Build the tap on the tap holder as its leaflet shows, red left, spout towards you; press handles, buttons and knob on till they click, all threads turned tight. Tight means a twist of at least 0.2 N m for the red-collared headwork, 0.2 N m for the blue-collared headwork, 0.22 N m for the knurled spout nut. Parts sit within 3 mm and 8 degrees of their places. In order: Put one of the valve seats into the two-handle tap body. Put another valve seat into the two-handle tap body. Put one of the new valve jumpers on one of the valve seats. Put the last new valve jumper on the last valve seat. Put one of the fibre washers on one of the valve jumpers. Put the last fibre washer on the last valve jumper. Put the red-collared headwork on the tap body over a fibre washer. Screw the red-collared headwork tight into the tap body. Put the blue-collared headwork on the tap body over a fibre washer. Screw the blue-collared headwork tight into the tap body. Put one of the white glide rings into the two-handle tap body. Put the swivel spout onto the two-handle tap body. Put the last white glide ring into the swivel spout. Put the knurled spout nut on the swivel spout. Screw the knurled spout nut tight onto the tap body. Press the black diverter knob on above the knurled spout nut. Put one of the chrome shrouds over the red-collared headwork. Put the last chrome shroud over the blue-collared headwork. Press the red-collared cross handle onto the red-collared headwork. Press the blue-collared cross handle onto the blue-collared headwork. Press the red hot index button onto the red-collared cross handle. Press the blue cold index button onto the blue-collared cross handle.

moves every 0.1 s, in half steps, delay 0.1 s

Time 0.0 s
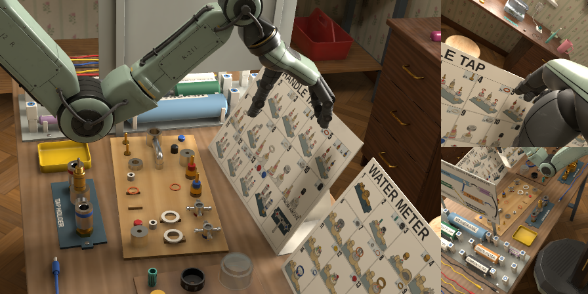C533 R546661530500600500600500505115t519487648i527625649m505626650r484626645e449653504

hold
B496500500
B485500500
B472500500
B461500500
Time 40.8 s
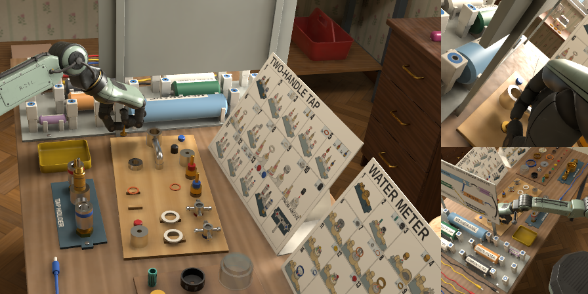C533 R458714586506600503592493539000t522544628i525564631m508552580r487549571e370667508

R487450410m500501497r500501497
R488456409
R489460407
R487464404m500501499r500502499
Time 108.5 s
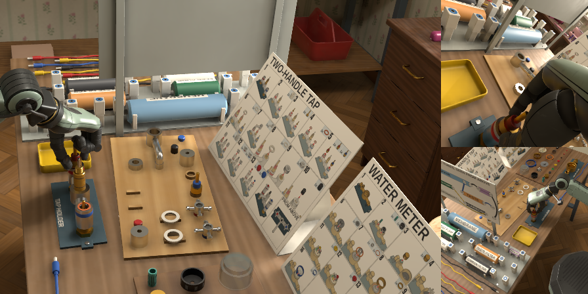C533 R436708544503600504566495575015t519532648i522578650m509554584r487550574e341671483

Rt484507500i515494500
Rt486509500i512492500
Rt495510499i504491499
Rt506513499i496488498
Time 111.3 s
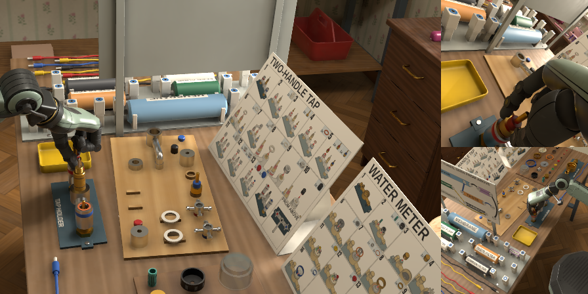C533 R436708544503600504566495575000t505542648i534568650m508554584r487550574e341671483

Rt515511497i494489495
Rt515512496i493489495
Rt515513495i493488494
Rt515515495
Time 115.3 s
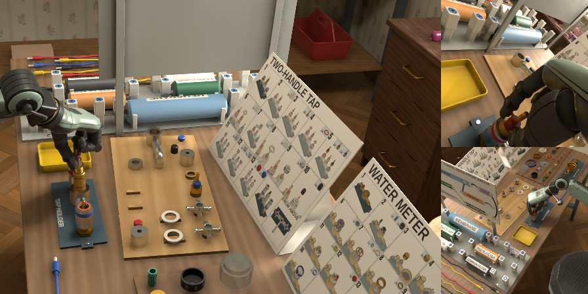C533 R436708544503600504566495575003t508540649i534569650m508554584r487550574e341671483

Rt514513496i493488495
Rt514514495i494487494
Rt513515494i494486494
Rt512516494
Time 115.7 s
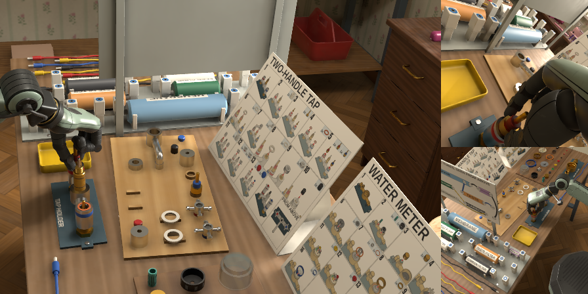C533 R436708544503600504566495575008t513537649i527573650m508554584r487550574e341671483

Rt504500500i496501500
Rt502498500i499503500
Rt501496500i500505500
Rt498497500i502504500
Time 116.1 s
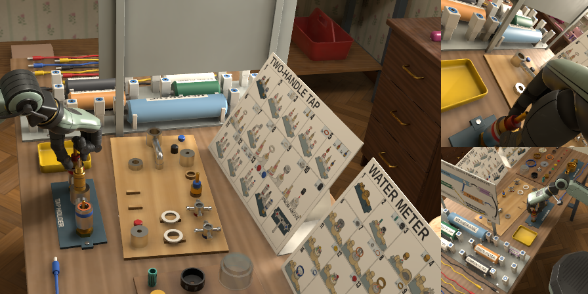C533 R436708544503600504566495575013t519533649i521576650m509554584r487550574e341671483

Rt492499500i508501500
Rt486504500i514497500
Rt485508500i515492500
Rt490509499i509491499
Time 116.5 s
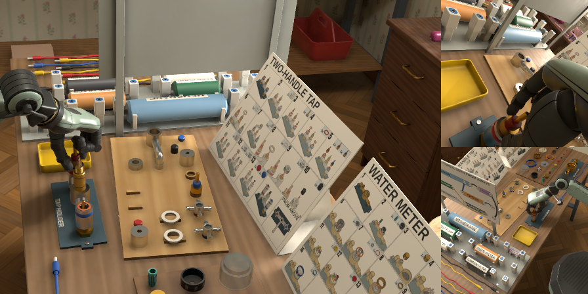C533 R436708544503600504566495575013t509533649i532577650m508554584r487550574e341671483

Rt500511499i501489498
Rt509514498i494486496
Rt512515498i492485495
Rt513509500i493490497
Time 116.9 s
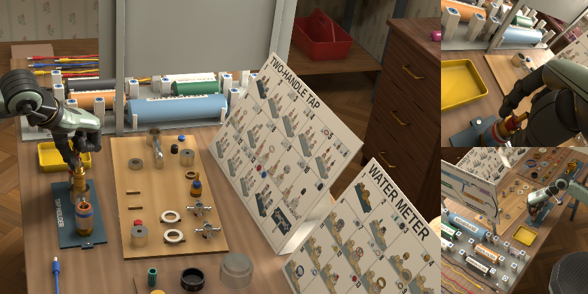C533 R436708544503600504566495575000t505542648i536567649m508554584r487550574e341671483

Rt513509499
Rt514509498i494490496
Rt514511497i494489495
Rt515512496i494489494
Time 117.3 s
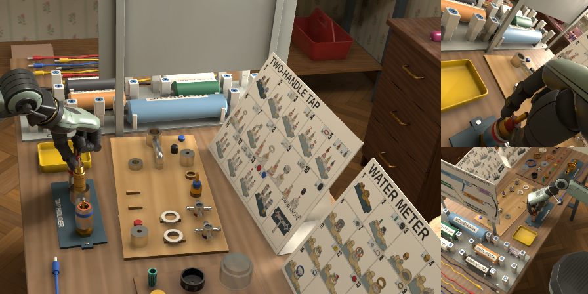C533 R436708544503600504566495575003t507540649i533569650m508554584r487550574e341671483

Rt515513495i494488494
Rt514515495i494487494
Rt513516495i495486495
Rt512517495
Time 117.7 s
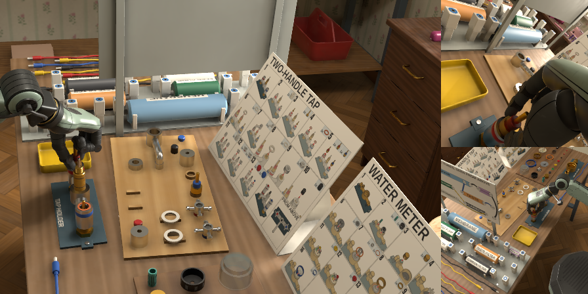C533 R436709544503600504566495575009t514536648i525573650m508554584r487550574e341671483

Rt504499500i497502500
Rt502496500i499505500
Ri501505500
Rt495498500i506503500
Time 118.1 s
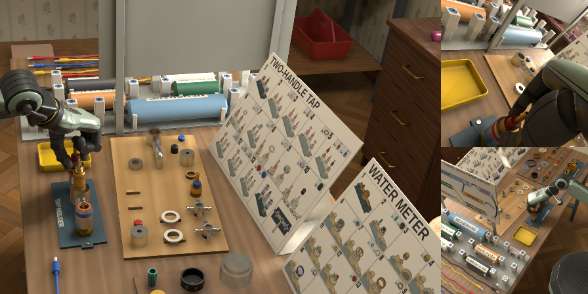C533 R436708544503600504566495575014t519533649i521577650m509554584r487550574e341671483

Rt488502500i511498500
Rt484507500i515493500
Rt486509500i512492500
Rt496510499i505491499
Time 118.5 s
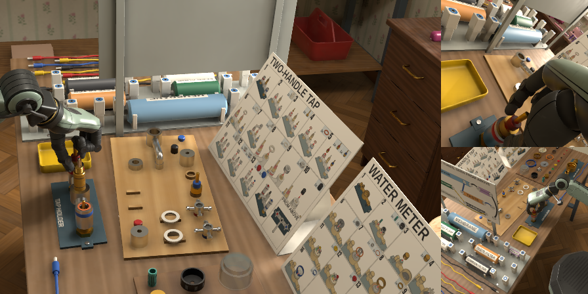C533 R436708544503600504566495575013t508533649i532576650m508554584r487550574e341671483

Rt506513498i496488497
Rt513515497i492484495
Rt514510499i493488496
Rt514509499i494489496
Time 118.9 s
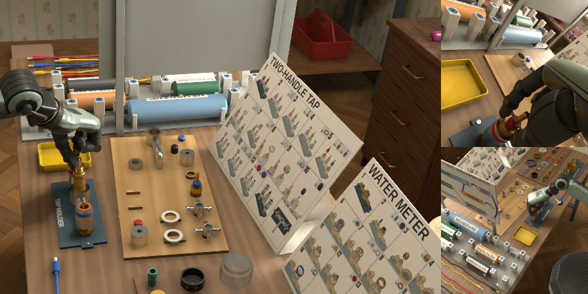C533 R436709544503600504566495575000t505542648i536567649m508554584r487550574e341671483

Ri494490496
Rt514510497i493489495
Rt515511497i493489495
R500502500t516513496i493488495
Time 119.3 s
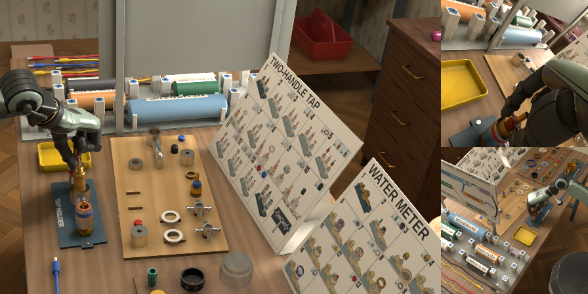C533 R436708544503600504566495575003t507540648i533569650m508554584r487550574e341671483

Rt515514495i494487494
Rt514516495i495486494
Rt513517495
Rt505500500i497501500
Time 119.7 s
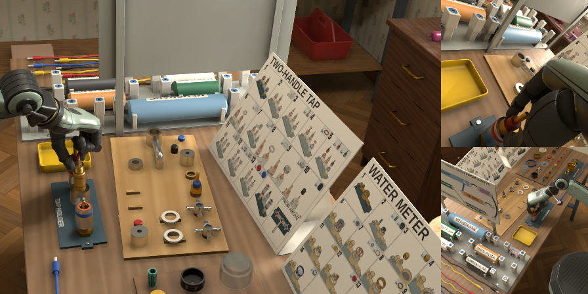C533 R436709544503600504566495575010t514535648i524574650m508554584r487550574e341671483

Rt503498500i499504500
Rt502496500i500505500
Rt499498500i504503500
Rt491501500i509500500
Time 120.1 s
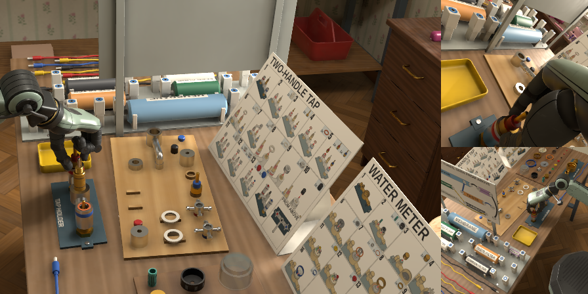C533 R436709544503600504566495575015t519532649i521578650m509554584r487550574e341671483

Rt485505500i514495500
Rt485508499i514492499
Rt492509499i508491499
Rt502512499i500489498
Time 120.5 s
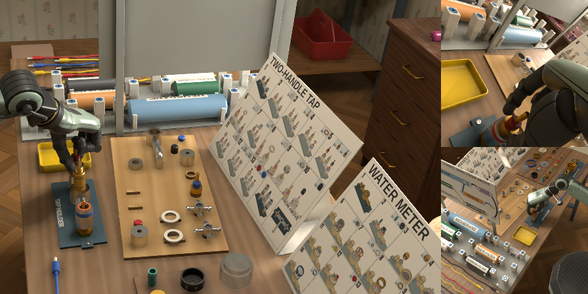C533 R436709544503600504566495575010t505535649i535575650m508554584r487550574e341671483

Rt510514499i493486497
Rt513515498i492485495
Rt514510499i493489496
hold
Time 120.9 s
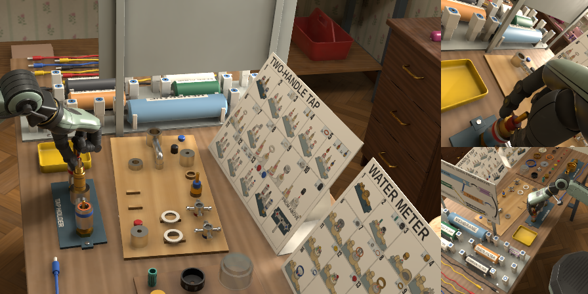C533 R436709544503600504566495575000t504542648i535568650m508554584r487550574e341671483

Rt515510498i494489495
Rt515512497i493489495
Rt515513495i493488494
Rt514514495i493487494
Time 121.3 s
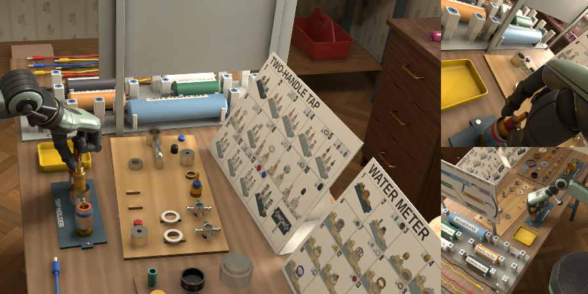C533 R436709544503600504566495575006t510538649i531571650m508554584r487550574e341671483

Rt513516494i495486494
Ri496485495
Ri499485495
Rt501498500i498503500
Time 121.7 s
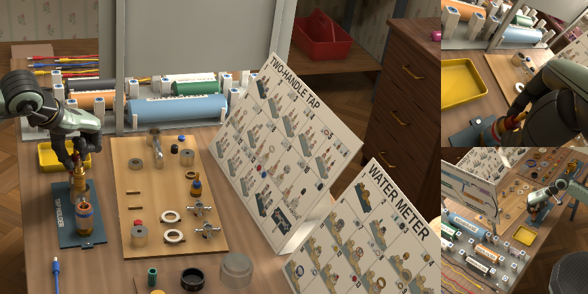C533 R437709544503600504566495575009t518535649i523574650m508554584r487550574e341671483

Rt501496500i500505500
Rt499496500i501505500
Rt494498500i507502500
Rt487503500i512498500
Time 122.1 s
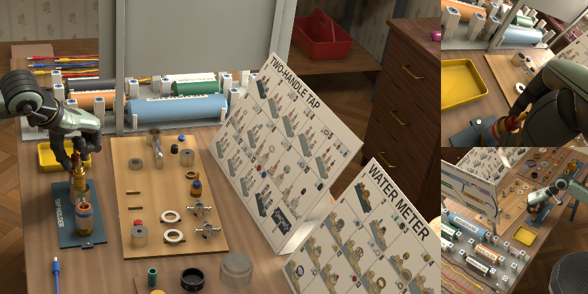C533 R436709544503600504566495575015t519532648i522578650m509554584r487550574e341671483

Rt484507500i515493500
Rt488509500i511492500
Rt498511499i503490499
Rt508514499i495487497
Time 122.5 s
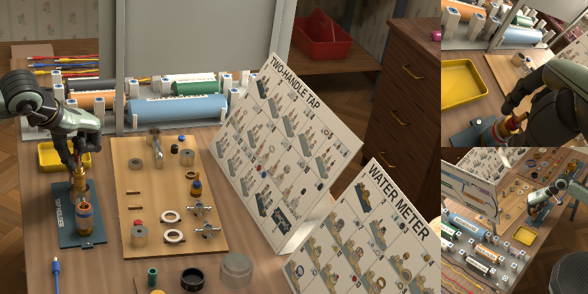C533 R436709544503600504566495575006t502538649i538572650m508554584r487550574e341671483

Rt513515498i492484495
Rt514509499i494489496
Ri494490496
Rt514509498
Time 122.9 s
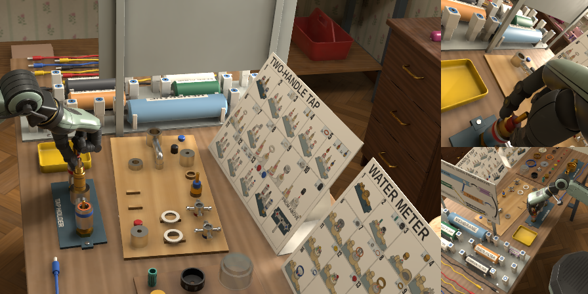C533 R436709544503600504566495575000t506542648i535567650m508554584r487550574e341671483

Rt514510497i493490495
Rt515511497i493489495
Rt516512496i493489495
Rt516513496i494488495
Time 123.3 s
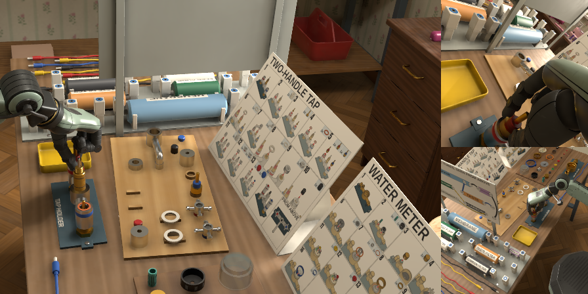C533 R436709544503600504566495575003t507540648i530570650m508554584r487550574e341671483

Rt516514496i495487495
Rt516515496
Rt512514496i499487495
Rt510505498i499495497
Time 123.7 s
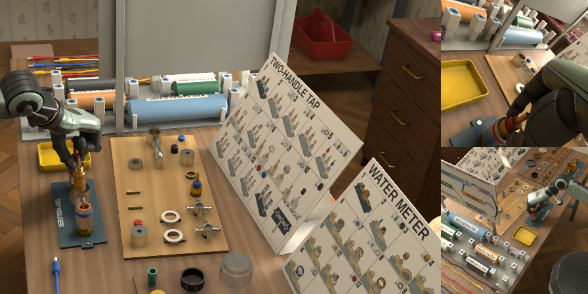C533 R437709544504600504565494575007t511537648i522573650m508554584r487550574e341671483

Rt507495500i499505500
Rt507493500i500506500
Rt505495501
Ri500503500
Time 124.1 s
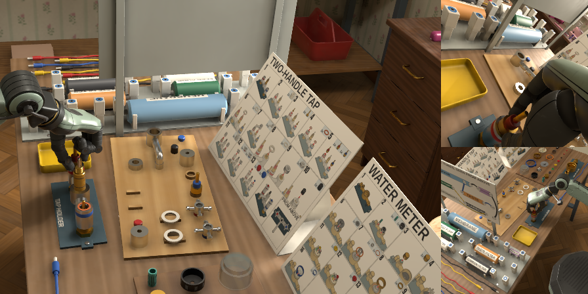C533 R437709544503600504566495575014t517533648i521577650m509554584r487550574e341671483

hold
hold
Rm500500501
Rt500501500i499501500m499499505r500498504
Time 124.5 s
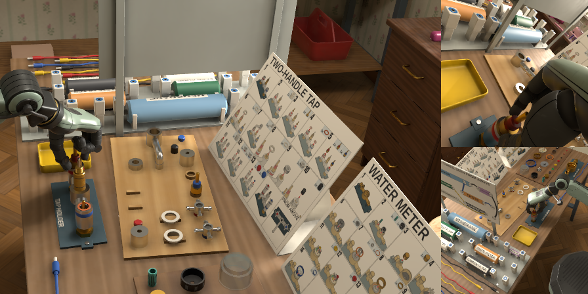C533 R436709544503600504566495575017t519531648i521580650m509554584r487550574e341671483

Rr500498505
R500502500i499500500m499499505r500499505
Rt500504500i500497500m500500502
R498500499r500500501
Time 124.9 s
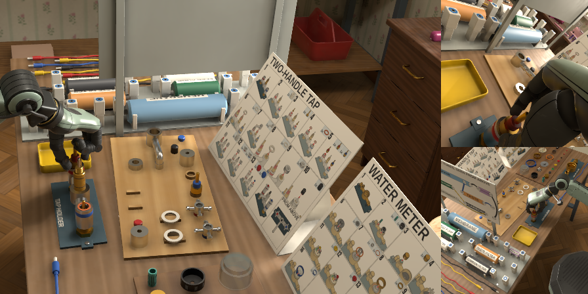C533 R436709544503600504566495575016t519531648i520581650m508552589r487548579e341671483

R498498499498500499500t500504500i500496500
Rt500498500i500496500
hold
Rt501506499i501495499m500500499
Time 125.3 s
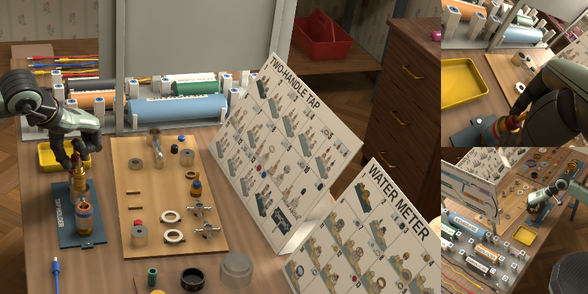C533 R436709544504600503566495575014t519532649i521577650m508553590r487548580e341671482

R499500502500510500500t502520495i503483495m500500496r500500497
R497500501500520500500t503532490i505473489r500500496
R497500501500528500500m500500496
R499500502500534500500t504532488i505471487m500500496r500500497
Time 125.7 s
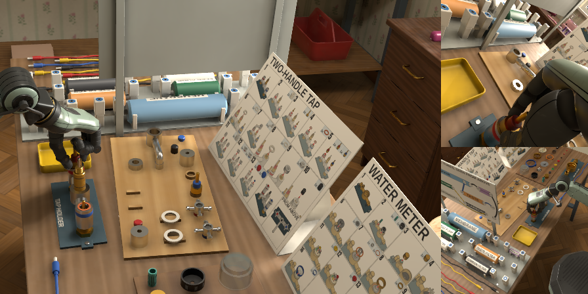C533 R436709544504600503576495565009t518536648i522574649m508553586r487548576e339671481

R498500504500534500500m500500496r500500497
R498500504501534498500t507531488m500500496r500500497
R499498502501536498500t509531488m500500496r500501497
R499498502498536499500i504473488r500501497
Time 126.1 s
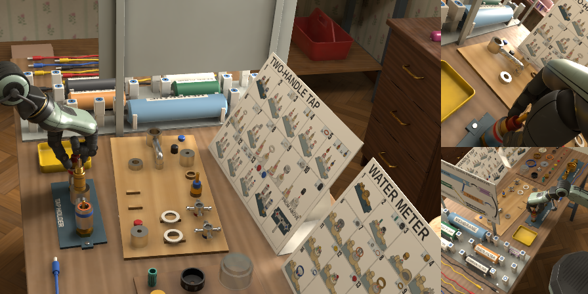C533 R436709544504600503590495543008t514537648i522573649m508554582r487549573e338670479

R499498502498536499500t511531488m500500497r500501497
R498498504499536497500t513531488m500500497r500501497
R499498502499538497500
R499498502498538499500t516531488m500500497r500501498
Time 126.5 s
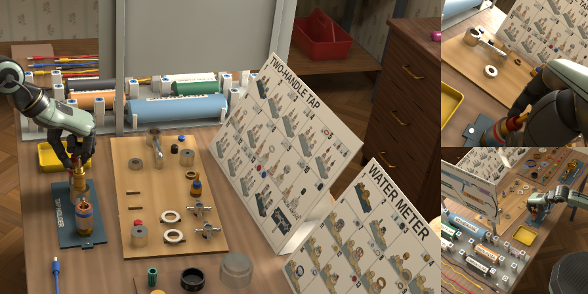C533 R436709544505600501598495520007t511537647i523573649m508554579r487550569e340671478

R499498502498538499500
R500498500500536500500t519531488i503474489r500501499
R498498499500530500500
R498498499498522499500t523531488i503475489
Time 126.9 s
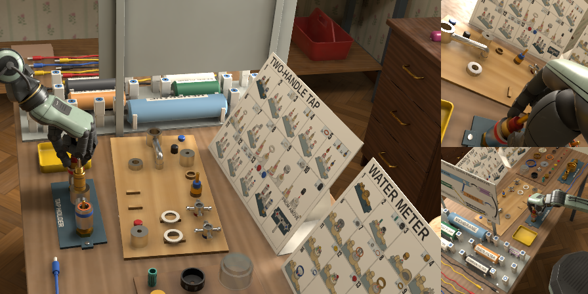C533 R436709544505600500599495491007t508538647i523573649m508554576r487551568e345671481

R498498499498512499500
hold
Rt524531488
hold
Rt517524492i501479491
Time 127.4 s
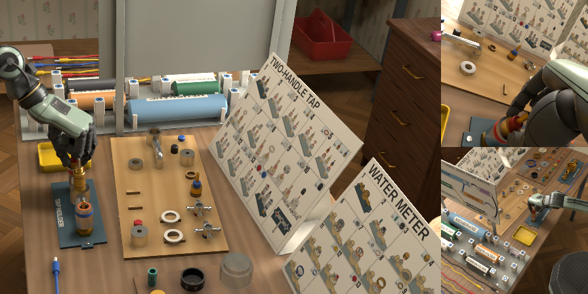C533 R436709544506600499599494487006t509538647i525573649m508554576r487551568e345671482

Rt507508499i500493498
Rt499500500i500501500
Rt500499500
Ri499501500
Rt502499500i500501500
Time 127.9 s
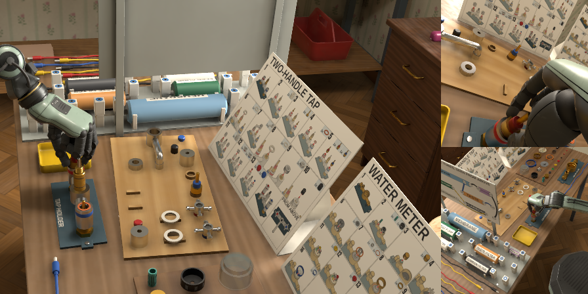C533 R436709544506600499599494487009t507536647i525575649m508554576r487551568e346671482

Rt502498500i500502500
Rt505491500i498508500m500499504r500499503
Rt509490501i497511500m500500507r500498507
Rt509493502i495509501m500500507r500497508
R500498500m500500505r500498508
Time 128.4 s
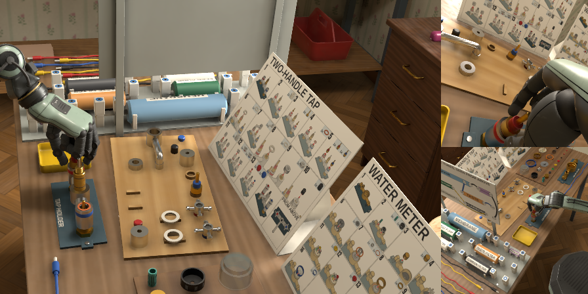C533 R436709544506600499599494486020t513529647i524582649m508553579r487550571e346671482

R502486501m500497508
R502466501499500502500t501500500i499499500m500498508r500500503
R502444501t501500500m500499505r500500502
R506430500m500501502
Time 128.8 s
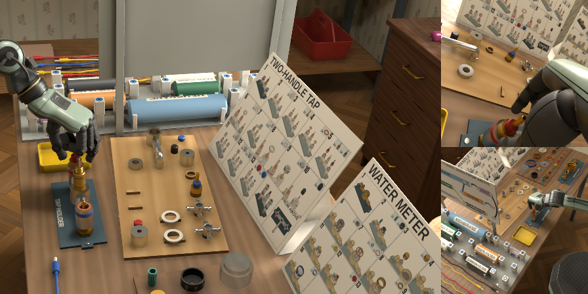C533 R436703544505600499599495486023t518526649i520587650m508551589r487548579e347671484

R534436501500492500500
R570450503500486500500m500501500
R592472501499482502500
R599490502500480500500
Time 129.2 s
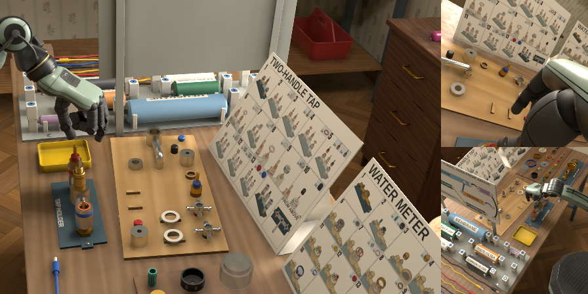C533 R444691545505600500600495492024t519526649i520586650m508552590r487548580e353671490

R601498502501480498500
R599504502501478498500
R599510502501476498500
R599516502499478497500
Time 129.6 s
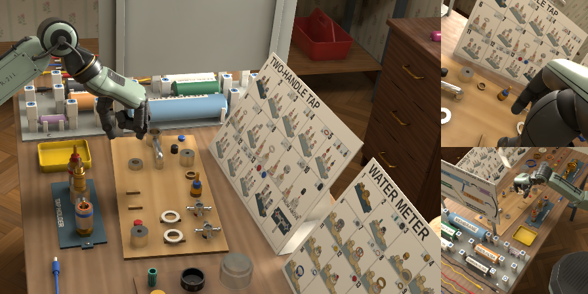C533 R469690545504600500599496511024t519526649i520586650m508552589r487548580e371668498

R598522503501478498500
R596528503501478498500
R590534502502480496500
R581540503502482496500
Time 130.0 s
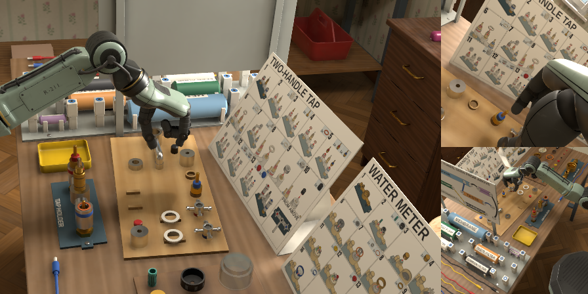C533 R491696546504600500596496528024t519526649i520586650m508552589r487548580e387663501

R564544502501486498500
R545544501501488498500
R523540501502492496500
R508532501502496496500
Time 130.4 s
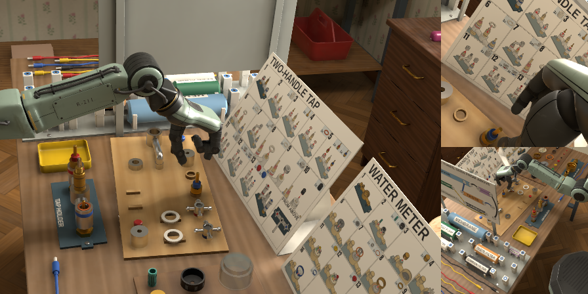C533 R504705546504600501592496538024t519526649i520586650m508552589r487548580e395659502

R502518501
R500506500
hold
hold
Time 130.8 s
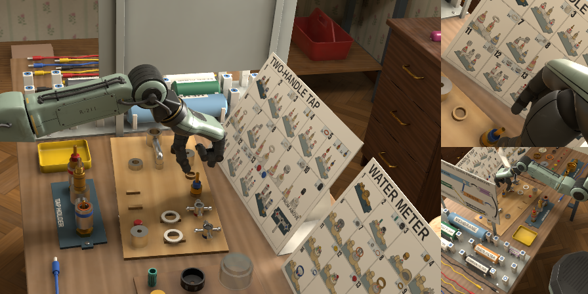C533 R505708547505600502592495539024t519526649i520586650m508552589r487548580e395659502

R499516502
R499534502
R497544501
R500544500
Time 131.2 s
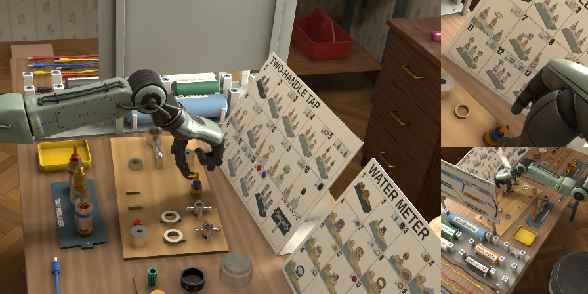C533 R505713547505600502592495539024t519526649i520586650m508552589r487548580e394659502

R500540500
R500532500t500502500i500497500
R500524500t500505500i500494500
R500516500
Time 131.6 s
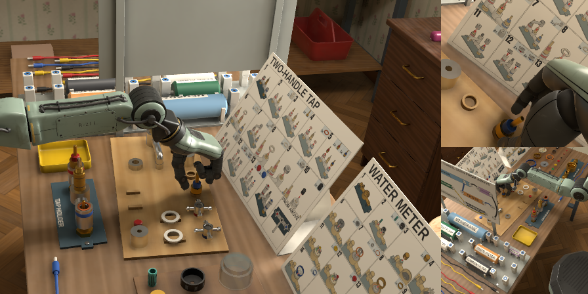C533 R505721547505600502592495539023t519527649i520586650m508552589r487548580e395659502

Rt500504500i500494500
Rt500504500i501494500
Rt500504500i501494500
Rt500504500i501494500
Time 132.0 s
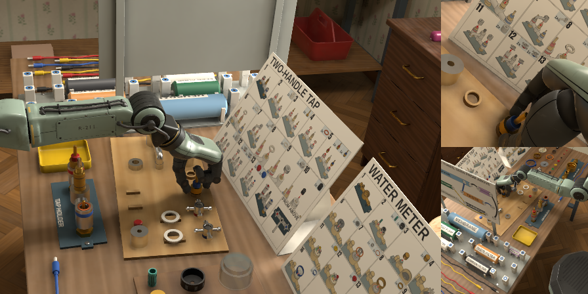C533 R505723547505600502592495539013t519533649i521578650m508552589r487548580e395659502

R500500500t500504500i500494500
Rt500503499i500495499
Rt501509498i501490497m500500497r500501497
Rt501515496i502486495m500500496r500500496
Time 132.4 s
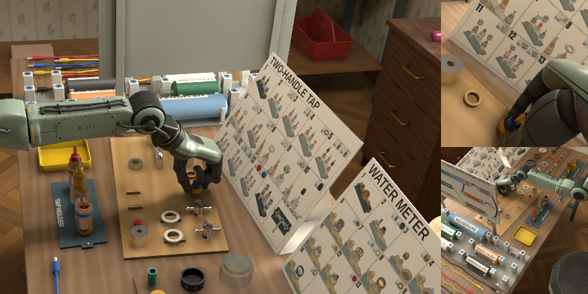C533 R505723547505600502592494539011t519534649i521575651m508552590r487548580e395659502

Ri502486495
Rt502518495i503485495m500500496r500500497
R500498500m500500496r500500497
R500484500m500500496r500500497
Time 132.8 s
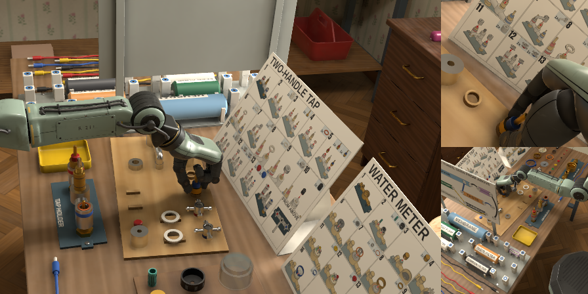C533 R505723547505600502592495539010t519534649i521573650m508553585r487548576e395659502

R496468498500498500500t502516496m500500496r500501497
R479456487500494500500m500500496r500501497
R461450473501490503500
R441452459501486503500m500500497r500501497
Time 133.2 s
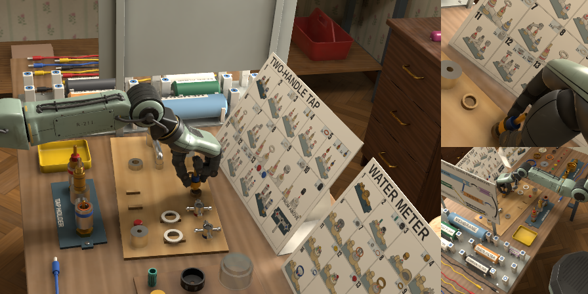C533 R501715545505600502591494542009t520535649i522573650m508553579r487549571e390662499

R427458451500484500500
R420466448500482500500t502517495m500501498r500501498
R419472445499480502500m500501498r500501498
R419476445498480504500
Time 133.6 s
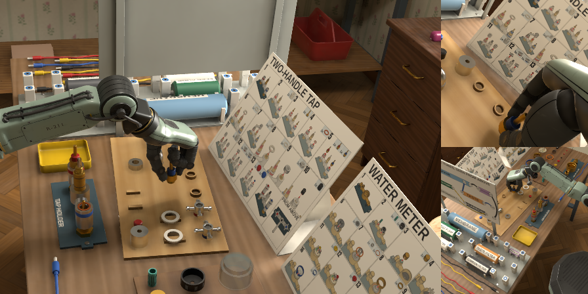C533 R488707536506600503586494551010t520535649i522573650m508553577r487550569e379667494

R419478445500480504500
R419482445501480503500
R417484444499480502500
R419486445498482504500
